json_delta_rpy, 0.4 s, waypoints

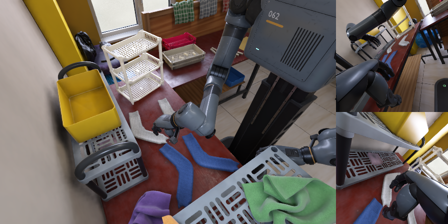R 506 -105 140, 0 0 -100, 40 -92 0, 55, tips 17 12 123, 27 82 124, 6 83 124, -16 83 121. L 159 177 57, 18 -17 -97, -69 68 -25, 52, tips 17 -12 124, 27 -81 124, 6 -81 124, -16 -82 121. Base. Camera 669 255 743, -30 -59 -75, -87 49 -3

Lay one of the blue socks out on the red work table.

{"right": {"position": {"x": -0.3, "y": 5.6, "z": -39.5}, "rotation": {"roll": 0.0, "pitch": 0.0, "yaw": -6.2}, "grip": 0.39, "thumb": {"thumb_x": 0.5, "thumb_y": 8.6, "thumb_z": -0.5}, "index": {"index_x": -0.5, "index_y": -5.4, "index_z": 0.0}, "middle": {"middle_x": 0.0, "middle_y": -3.9, "middle_z": 0.0}, "ring": {"ring_x": -0.1, "ring_y": -4.1, "ring_z": 0.0}}, "left": {"position": {"x": -0.4, "y": 0.1, "z": 0.1}, "thumb": {"thumb_x": 0.1, "thumb_y": 0.4, "thumb_z": -0.1}, "index": {"index_x": -0.2, "index_y": -0.1, "index_z": 0.0}, "middle": {"middle_x": 0.0, "middle_y": -0.2, "middle_z": -0.3}, "ring": {"ring_x": -0.3, "ring_y": 0.2, "ring_z": 0.0}}, "base": {"forward": 0.1, "left": 0.0, "turn_left": 0.0}}
